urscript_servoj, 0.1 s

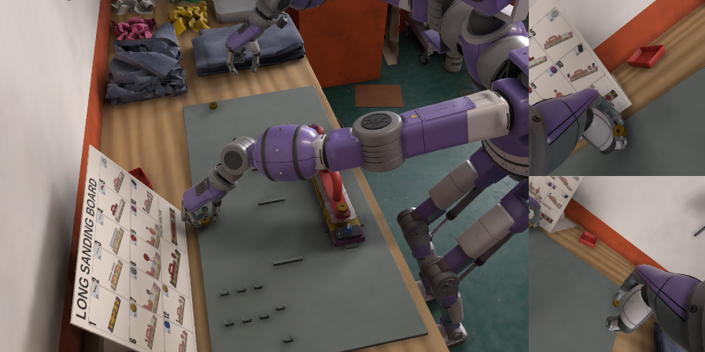R joints 110 71 -76 100 69 -64 32, 570 -351 161, 0 0 -100, 100 0 0, 22, tips 15 21 124, 15 73 125, 6 44 74, -10 40 66. L joints 110 2 -102 30 74 -45 39, 746 53 25, 0 0 -100, -100 1 0, 19, tips 15 -28 124, 24 -62 125, 6 -62 125, -10 -40 60. Torso joints 397. Base. Camera 695 855 915, -9 -71 -70, -98 19 -7
servoj([1.9157, 1.2386, -1.3197, 1.7472, 1.2126, -1.1150, 0.5579]) # right
rq_move(197) # right
set_thumb([0.015, 0.021, 0.124]) # right
set_index([0.015, 0.073, 0.125]) # right
set_middle([0.006, 0.044, 0.074]) # right
set_ring([-0.010, 0.040, 0.066]) # right
servoj([1.9228, 0.0351, -1.7863, 0.5205, 1.2863, -0.7811, 0.6817]) # left
rq_move(206) # left
set_thumb([0.015, -0.028, 0.124]) # left
set_index([0.024, -0.062, 0.125]) # left
set_middle([0.006, -0.062, 0.125]) # left
set_ring([-0.010, -0.040, 0.060]) # left
set_torso([0.397])
set_base([0.000, 0.000, 0.0000])

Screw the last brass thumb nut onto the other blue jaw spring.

set_thumb([0.015, 0.022, 0.124]) # right
set_ring([-0.010, 0.040, 0.065]) # right
servoj([1.9267, 0.0384, -1.7855, 0.5275, 1.2858, -0.7851, 0.6838]) # left
rq_move(244) # left
set_thumb([0.016, -0.041, 0.121]) # left
set_index([0.023, -0.055, 0.123]) # left
set_middle([0.006, -0.056, 0.123]) # left
set_ring([-0.010, -0.041, 0.057]) # left
